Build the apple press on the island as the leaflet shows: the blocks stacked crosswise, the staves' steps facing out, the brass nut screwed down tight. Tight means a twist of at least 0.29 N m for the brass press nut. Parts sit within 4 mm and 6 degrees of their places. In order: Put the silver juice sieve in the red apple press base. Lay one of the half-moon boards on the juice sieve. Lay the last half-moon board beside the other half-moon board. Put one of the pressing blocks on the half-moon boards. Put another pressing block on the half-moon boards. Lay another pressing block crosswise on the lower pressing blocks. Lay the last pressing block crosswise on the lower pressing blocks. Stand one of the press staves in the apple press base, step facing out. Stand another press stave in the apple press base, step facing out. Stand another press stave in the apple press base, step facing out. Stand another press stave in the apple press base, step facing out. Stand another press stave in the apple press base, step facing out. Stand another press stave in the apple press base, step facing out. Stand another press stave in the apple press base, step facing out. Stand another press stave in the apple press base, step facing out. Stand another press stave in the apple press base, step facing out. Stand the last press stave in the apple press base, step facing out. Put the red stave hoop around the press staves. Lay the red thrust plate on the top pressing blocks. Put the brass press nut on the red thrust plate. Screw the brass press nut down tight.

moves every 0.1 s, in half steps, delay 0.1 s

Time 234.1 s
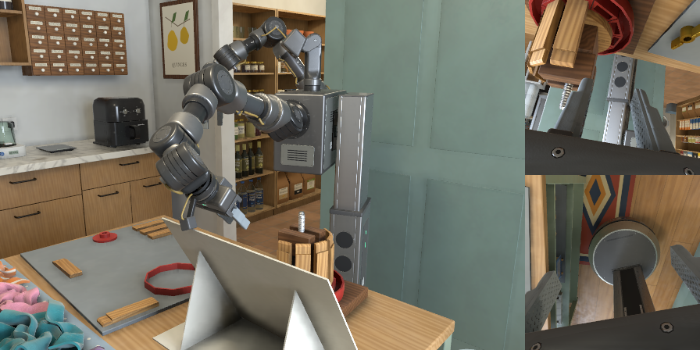C513 R447556713500600500541500591110e506463740 L475583498550571550429500570039e452511541

B527498438
B521499451
L500520471 B514499466
B507500484
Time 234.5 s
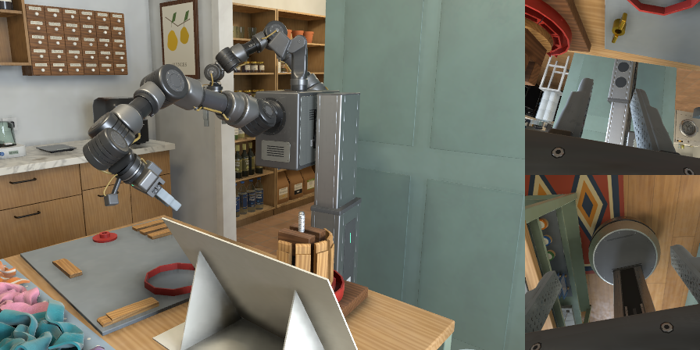C513 R449556735499600499554501584110e509463747 L443582519557572540441501581039e429514557

R491502494 L492508491
hold
hold
hold
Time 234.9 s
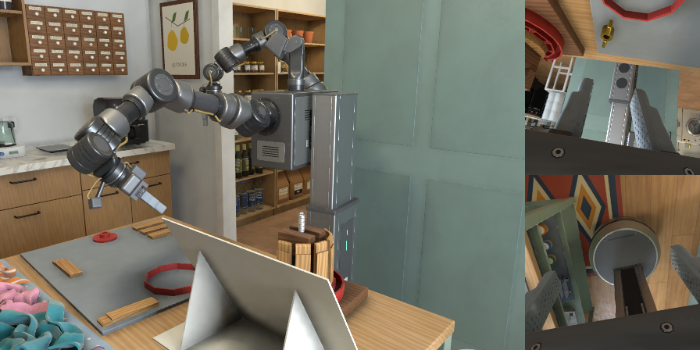C513 R448556736500600500557500582110e509463749 L436583520559571540443501582039e424515561

L490506492
L488508492
hold
hold
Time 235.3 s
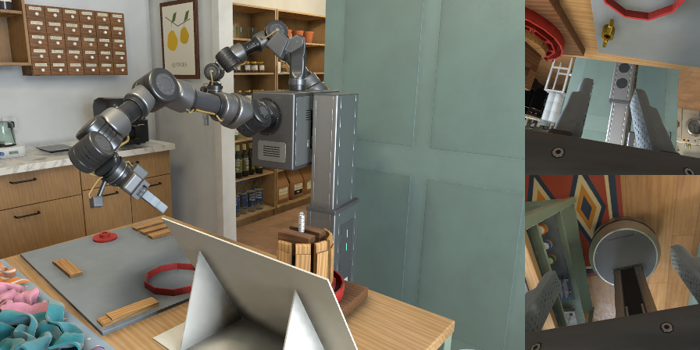C513 R448556736500600500557500582110e509463748 L436583520558571540443500582039e425515560

hold
hold
R497502496 L489510496498500498504
L483516497496498499500
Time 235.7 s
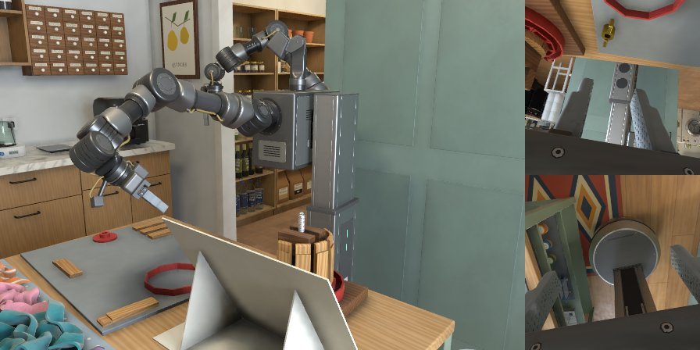C513 R449556736500600500557501582110e509463748 L437583520558571540443501582039e424515561

L473526499491496498500
L465536501489494498500
L453552501486492501500
L442566497483488506500
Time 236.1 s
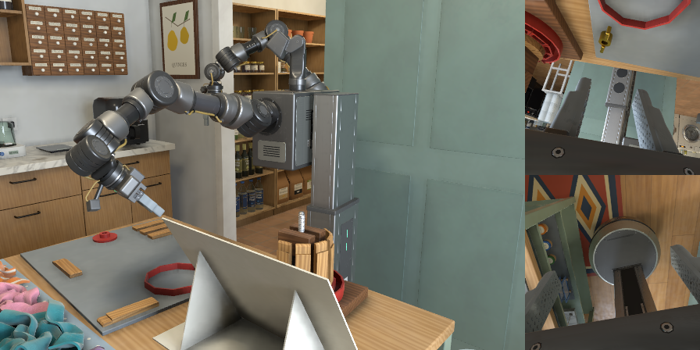C513 R449556736500600500557500582110e510463748 L433587521558572537441505581043e423518561

L435576491482484510500
L434582485483482516500
L438584476484482524500
L444582466487482529500
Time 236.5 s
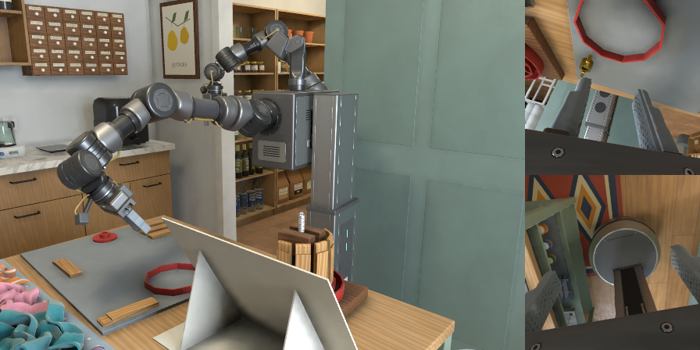C513 R448556736500600500557500582110e510463748 L423600520551579534433511574043e423525559

L448576455488484533500
L451574449489488535500e542518463
L450568443487492535500
L453564438484498534500
